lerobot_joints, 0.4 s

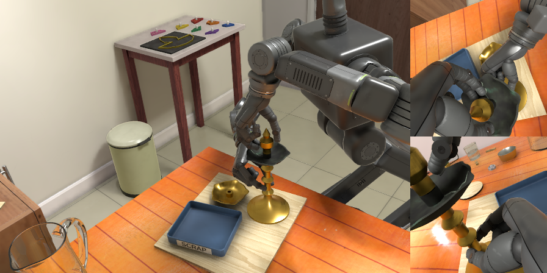R joints 46 3 -60 106 -137 50 -112, 361 247 93, -41 78 -47, 88 47 0, 3, tips 16 34 124, 16 60 125, 7 45 63, -10 43 56, -22 42 50. L joints -40 116 75 122 -70 88 -152, 359 250 232, -35 21 -91, -79 45 41, 39, tips 14 -20 125, 24 -74 126, 6 -74 126, -10 -40 66, -22 -39 59. Torso joints 185. Base. Camera 635 1002 758, -14 -83 -53, -97 23 -10
{"right_j1.pos": 46.4, "right_j2.pos": 2.7, "right_j3.pos": -59.8, "right_j4.pos": 105.5, "right_j5.pos": -137.4, "right_j6.pos": 50.3, "right_j7.pos": -112.2, "right_grip.pos": 3, "right_thumb_x.pos": 15.9, "right_thumb_y.pos": 34.1, "right_thumb_z.pos": 124.0, "right_index_x.pos": 15.6, "right_index_y.pos": 59.8, "right_index_z.pos": 125.3, "right_middle_x.pos": 6.8, "right_middle_y.pos": 45.0, "right_middle_z.pos": 62.9, "right_ring_x.pos": -10.2, "right_ring_y.pos": 42.5, "right_ring_z.pos": 55.7, "right_little_x.pos": -21.9, "right_little_y.pos": 41.8, "right_little_z.pos": 50.5, "left_j1.pos": -40.3, "left_j2.pos": 115.6, "left_j3.pos": 75.1, "left_j4.pos": 122.4, "left_j5.pos": -69.8, "left_j6.pos": 88.2, "left_j7.pos": -152.5, "left_grip.pos": 41, "left_thumb_x.pos": 14.3, "left_thumb_y.pos": -19.7, "left_thumb_z.pos": 124.7, "left_index_x.pos": 23.5, "left_index_y.pos": -73.7, "left_index_z.pos": 125.7, "left_middle_x.pos": 6.5, "left_middle_y.pos": -73.7, "left_middle_z.pos": 125.7, "left_ring_x.pos": -9.9, "left_ring_y.pos": -40.3, "left_ring_z.pos": 65.7, "left_little_x.pos": -21.7, "left_little_y.pos": -39.0, "left_little_z.pos": 59.0, "t1.pos": 185.5, "forward.pos": 0.0, "left.pos": 0.0, "turn_left.pos": 0.0}

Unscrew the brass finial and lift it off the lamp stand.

{"right_j1.pos": 46.4, "right_j2.pos": 2.7, "right_j3.pos": -59.9, "right_j4.pos": 105.4, "right_j5.pos": -137.5, "right_j6.pos": 50.4, "right_j7.pos": -112.2, "right_grip.pos": 0, "right_thumb_x.pos": 14.9, "right_thumb_y.pos": 52.1, "right_thumb_z.pos": 117.0, "right_index_x.pos": 18.5, "right_index_y.pos": 41.8, "right_index_z.pos": 118.4, "right_middle_x.pos": 6.7, "right_middle_y.pos": 44.5, "right_middle_z.pos": 63.2, "right_ring_x.pos": -10.2, "right_ring_y.pos": 43.5, "right_ring_z.pos": 55.7, "right_little_x.pos": -21.5, "right_little_y.pos": 41.8, "right_little_z.pos": 50.4, "left_j1.pos": -40.3, "left_j2.pos": 115.5, "left_j3.pos": 75.2, "left_j4.pos": 122.1, "left_j5.pos": -69.4, "left_j6.pos": 87.9, "left_j7.pos": -154.9, "left_grip.pos": 41, "left_thumb_x.pos": 13.9, "left_thumb_y.pos": -19.8, "left_thumb_z.pos": 124.7, "left_index_x.pos": 23.5, "left_index_y.pos": -73.1, "left_index_z.pos": 125.7, "left_middle_x.pos": 6.5, "left_middle_y.pos": -73.6, "left_middle_z.pos": 125.8, "left_ring_x.pos": -9.9, "left_ring_y.pos": -40.2, "left_ring_z.pos": 65.5, "left_little_x.pos": -21.3, "left_little_y.pos": -39.1, "left_little_z.pos": 59.0, "t1.pos": 185.4, "forward.pos": 0.1, "left.pos": -0.3, "turn_left.pos": 0.0}
